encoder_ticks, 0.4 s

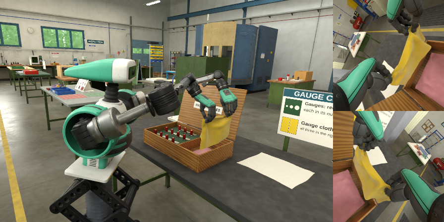R joints 124 -4 -90 76 -101 96 -88, 495 136 275, 0 1 -100, 97 -25 0, 0, tips 17 46 122, 22 58 126, 4 54 125, -12 49 122, -27 52 109. L joints 118 46 -91 64 116 -80 -55, 616 264 277, 15 14 -98, -33 94 9, 0, tips 16 -46 122, 18 -58 126, 3 -53 125, -13 -48 121, -27 -50 110. Torso joints 228. Base. Camera 386 -890 573, -9 96 -25, 99 10 3
3462,2001,1022,2908,894,3145,1045,0,17,46,122,22,58,126,4,54,125,-12,49,122,-27,52,109,3386,2571,1012,2773,3368,1137,1424,0,16,-46,122,18,-58,126,3,-53,125,-13,-48,121,-27,-50,110,228,0,0,2048

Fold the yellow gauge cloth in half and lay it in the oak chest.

3460,2004,1021,2910,893,3144,1045,0,18,64,112,20,41,119,4,47,122,-12,49,122,-27,52,109,3384,2569,1011,2770,3367,1138,1422,0,19,-66,112,20,-39,119,4,-46,121,-13,-48,121,-27,-50,110,228,-51,57,2048
